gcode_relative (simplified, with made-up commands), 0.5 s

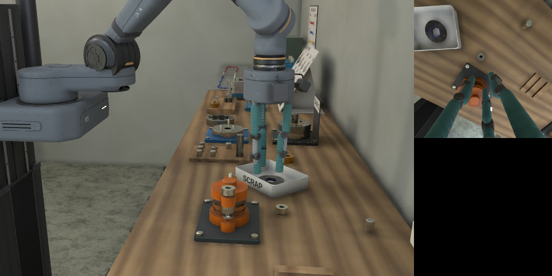R 585 -144 978, 1 -1 -100, 97 -22 1, 39. Base. Camera 549 -1053 1295, -9 96 -28, 100 10 0

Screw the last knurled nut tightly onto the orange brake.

G91 G1 X32.5 Y29.5 Z-38.7 A-0.2 B0.5 C56.3 S42.3
